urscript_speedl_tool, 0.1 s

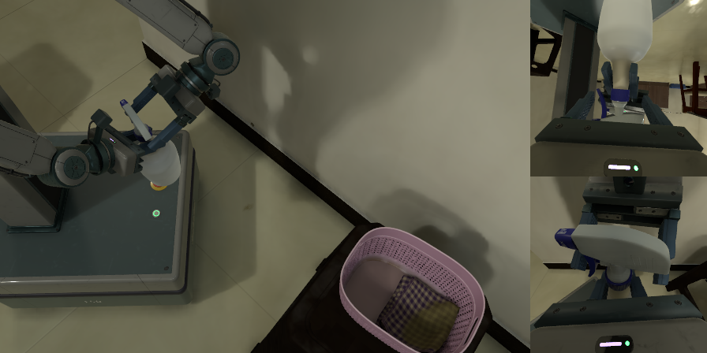R -233 793 539, 57 51 64, 77 -6 -63, 33. L -241 744 530, -73 44 -52, 58 0 -81, 87. Camera 1326, 0 87 49, 100 0 0

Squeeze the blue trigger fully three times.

speedl(in_tool([0.000, 0.000, 0.000, 0.00, 0.00, 0.00]), a=5) # right
rq_move(198) # right
speedl(in_tool([0.000, 0.000, 0.000, 0.01, -0.02, -0.03]), a=5) # left
rq_move(147) # left
